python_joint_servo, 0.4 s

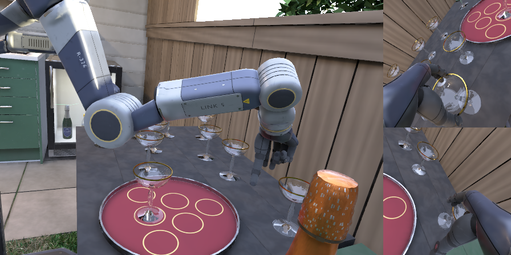R joints 31 35 2 73 33 -93 -63, 530 -367 889, -1 0 -100, 81 59 -1, 96, tips 15 -12 123, 24 106 124, 6 106 125, -10 40 66, -22 39 60. L joints -24 -47 12 138 17 -56 -15, 246 150 875, 0 1 -100, -88 47 1, 83, tips 15 2 124, 24 -97 125, 6 -96 125, -10 -40 59, -21 -40 54. Torso joints 625. Base. Camera 137 -791 1141, 41 86 -30, 91 -39 13
right.servo_j([0.545, 0.611, 0.039, 1.266, 0.573, -1.615, -1.101])
right.gripper.move(0.096)
right.move_thumb(0.015, -0.012, 0.123)
right.move_index(0.024, 0.106, 0.124)
right.move_middle(0.006, 0.106, 0.125)
right.move_ring(-0.010, 0.040, 0.066)
right.move_little(-0.022, 0.039, 0.060)
left.servo_j([-0.422, -0.822, 0.210, 2.411, 0.298, -0.976, -0.254])
left.gripper.move(0.083)
left.move_thumb(0.015, 0.002, 0.124)
left.move_index(0.024, -0.097, 0.125)
left.move_middle(0.006, -0.096, 0.125)
left.move_ring(-0.010, -0.040, 0.059)
left.move_little(-0.021, -0.040, 0.054)
torso.move(0.625)
base.move(0.000, 0.000, 0.000)

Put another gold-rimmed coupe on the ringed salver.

right.servo_j([0.478, 0.906, 0.025, 0.763, 0.563, -1.385, -1.148])
right.move_ring(-0.010, 0.040, 0.065)
right.move_little(-0.021, 0.039, 0.060)
left.servo_j([-0.315, -0.624, -0.383, 2.338, -0.288, -1.102, 0.104])
left.gripper.move(0.068)
left.move_thumb(0.015, -0.014, 0.125)
left.move_index(0.023, -0.088, 0.126)
left.move_middle(0.006, -0.089, 0.125)
left.move_ring(-0.010, -0.042, 0.056)
left.move_little(-0.021, -0.041, 0.051)
